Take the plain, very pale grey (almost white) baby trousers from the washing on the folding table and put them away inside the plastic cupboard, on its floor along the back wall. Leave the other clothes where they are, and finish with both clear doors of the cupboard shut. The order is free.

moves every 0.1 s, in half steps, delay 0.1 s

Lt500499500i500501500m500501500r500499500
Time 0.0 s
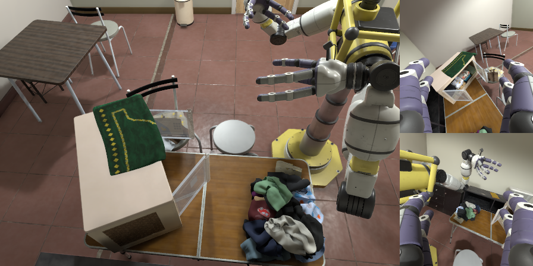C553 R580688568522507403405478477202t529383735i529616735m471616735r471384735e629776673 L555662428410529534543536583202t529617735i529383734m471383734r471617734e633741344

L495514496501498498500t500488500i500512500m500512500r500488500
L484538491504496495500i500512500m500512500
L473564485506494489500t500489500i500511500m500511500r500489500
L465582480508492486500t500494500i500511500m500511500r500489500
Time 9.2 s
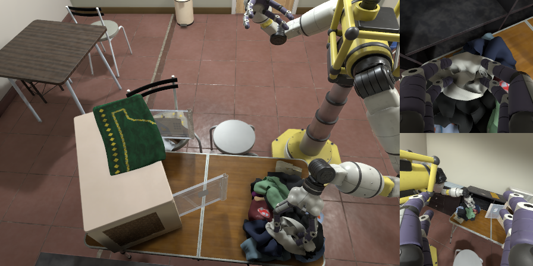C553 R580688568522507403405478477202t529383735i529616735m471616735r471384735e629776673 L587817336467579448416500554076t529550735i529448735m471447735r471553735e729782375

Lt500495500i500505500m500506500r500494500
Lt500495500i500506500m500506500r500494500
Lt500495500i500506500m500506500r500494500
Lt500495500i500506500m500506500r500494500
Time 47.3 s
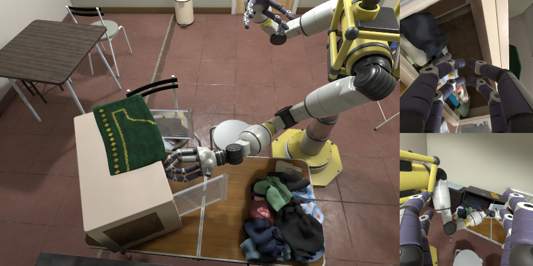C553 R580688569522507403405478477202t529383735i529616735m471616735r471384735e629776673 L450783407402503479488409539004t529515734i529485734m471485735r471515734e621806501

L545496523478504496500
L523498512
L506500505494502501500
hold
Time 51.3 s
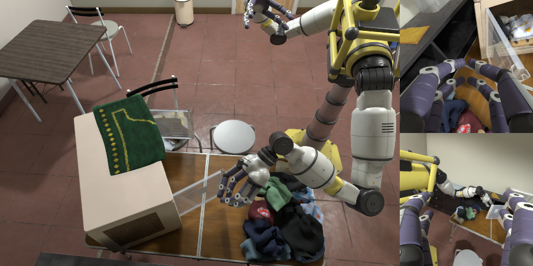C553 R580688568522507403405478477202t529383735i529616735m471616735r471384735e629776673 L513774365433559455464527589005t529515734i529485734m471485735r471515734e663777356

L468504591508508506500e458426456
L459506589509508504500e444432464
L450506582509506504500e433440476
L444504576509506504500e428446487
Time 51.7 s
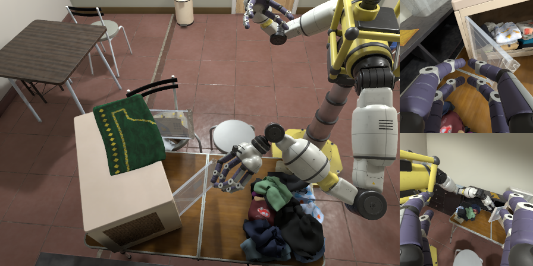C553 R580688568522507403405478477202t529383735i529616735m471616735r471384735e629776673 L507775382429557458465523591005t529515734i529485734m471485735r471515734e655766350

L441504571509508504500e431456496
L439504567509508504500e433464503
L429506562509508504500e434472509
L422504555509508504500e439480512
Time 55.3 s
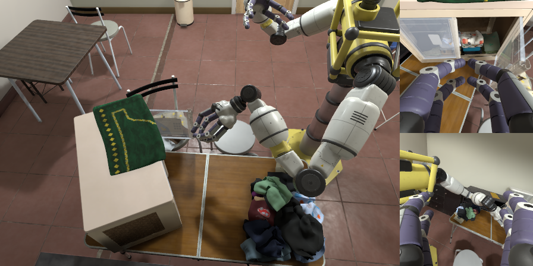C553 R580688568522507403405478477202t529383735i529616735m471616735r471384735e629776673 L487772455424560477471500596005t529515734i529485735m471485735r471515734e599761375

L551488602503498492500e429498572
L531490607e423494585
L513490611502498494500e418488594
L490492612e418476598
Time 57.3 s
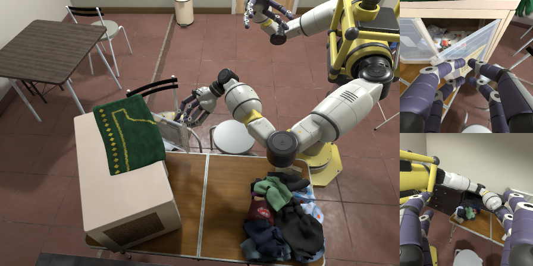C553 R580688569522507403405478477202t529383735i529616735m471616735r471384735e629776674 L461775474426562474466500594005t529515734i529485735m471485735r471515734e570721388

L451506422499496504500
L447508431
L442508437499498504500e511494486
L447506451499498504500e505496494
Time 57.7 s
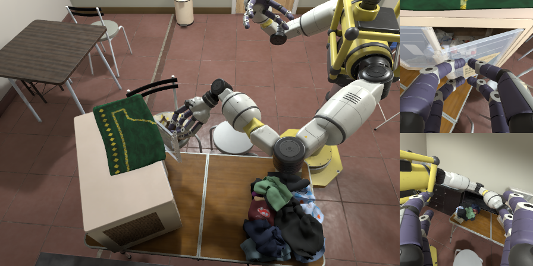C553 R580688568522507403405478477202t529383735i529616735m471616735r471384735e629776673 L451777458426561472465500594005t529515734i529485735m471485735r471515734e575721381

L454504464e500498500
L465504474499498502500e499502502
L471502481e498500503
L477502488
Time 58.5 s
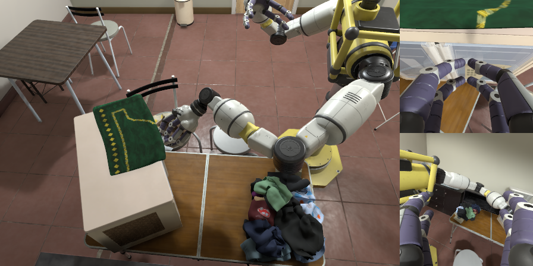C553 R580688568522507403405478477202t529383735i529616735m471616735r471384735e629776673 L436778447425559470463500593004t529515734i529485735m471485735r471515734e574720382

hold
hold
L519490501501500498500t501510501i500492500m500492500r500508500
L547480507t501524501i500477500m500481500r500520500
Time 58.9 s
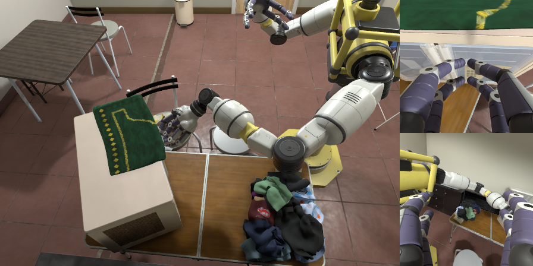C553 R580688569522507403405478477202t529383735i529616735m471616735r471384735e629776673 L436778447425559470463500593004t529514734i529485734m471485735r471515734e575720381

L573470516501502496500t500524500i500477500m500479500r500522500
L583468519501502496500t500514500i500484500m500484500
L585468520501502496500i500495500
L586468518501500496500
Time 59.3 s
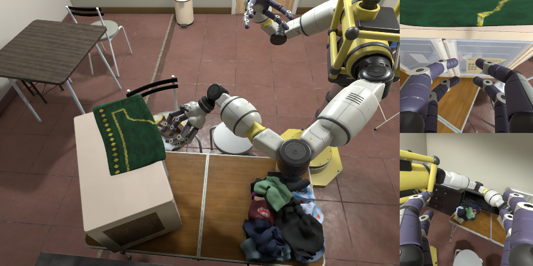C553 R580688569522507403405478477202t529383735i529616735m471616735r471384735e629776673 L449773450425560471464500593050t530539734i529463734m471465735r471535734e578718376

L586466518501500496500e513482482
L585468520500500493500e511476481
L573474516e507482488
L555480513499500494500
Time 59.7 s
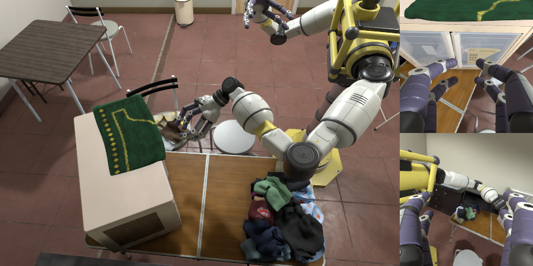C553 R580688568522507403405478477202t529383735i529616735m471616735r471384735e629776673 L469765454426561474466499594050t530538735i529462734m471462735r471538735e583714370

L530488510
hold
hold
hold
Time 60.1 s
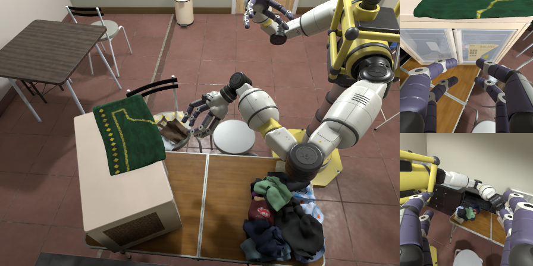C553 R580688568522507403405478477202t529383735i529616735m471616735r471384735e629776673 L474763456426562474466500594050t530538735i529462734m471462735r471538735e583714370

hold
hold
hold
hold
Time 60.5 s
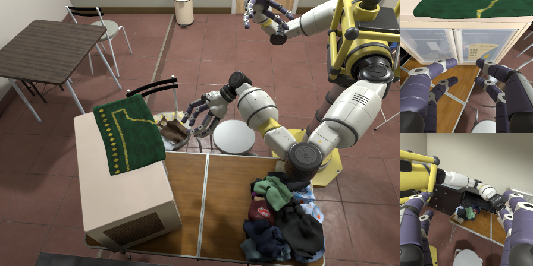C553 R580688568522507403405478477202t529383735i529616735m471616735r471384735e629776673 L474764456427563473466500594050t530538735i529462734m471462735r471538735e583714370

hold
hold
hold
hold
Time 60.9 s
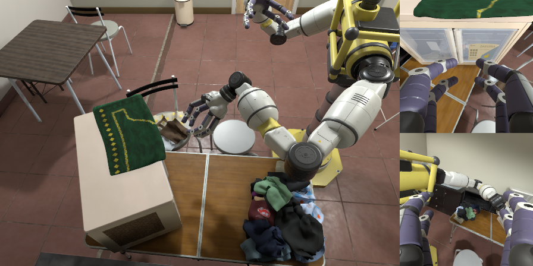C553 R580688568522507403405478477202t529383735i529616735m471616735r471384735e629776673 L474764455427563473466500594050t530538735i529462734m471462735r471538735e583714370

hold
hold
hold
hold
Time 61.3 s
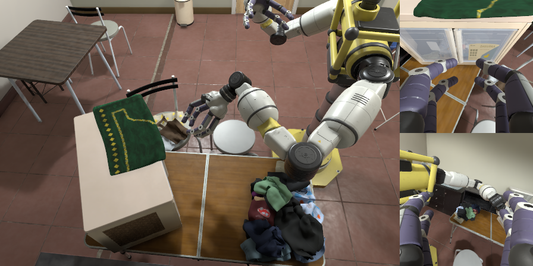C553 R580688568522507403405478477202t529383735i529616735m471616735r471384735e629776673 L474763456427563473466500594050t530538735i529462734m471462735r471538735e583714370

done
